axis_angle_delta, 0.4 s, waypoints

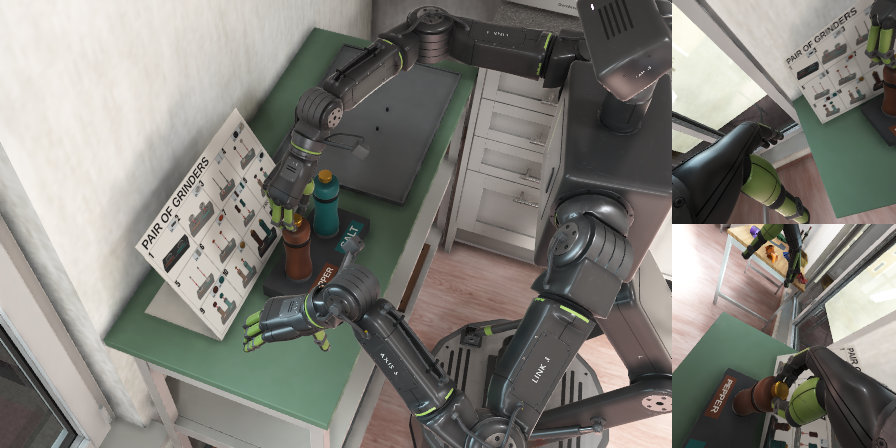R 542 98 991, 2 -2 -100, 37 93 -1, 19, tips 15 30 124, 24 64 125, 6 64 125, -9 40 62, -21 39 55. L 475 369 1025, 0 0 -100, -100 0 0, 96, tips 15 12 123, 21 -106 124, 4 -106 125, -13 -107 122, -28 -104 102. Base. Camera 260 935 2085, 15 -60 -78, -97 -23 0

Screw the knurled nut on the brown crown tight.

right position: -0.1 0.2 0.1; rotation: 0.01 -0.02 -1.00 38.3; gripper: 0.4; thumb: 0.2 1.2 -0.3; index: -0.1 -0.7 -0.2; middle: 0.0 -0.6 -0.2; ring: 0.0 0.1 -0.4; little: 0.0 0.1 -0.3
left position: 0.0 0.0 0.0
base: 0.0 0.0 0.0
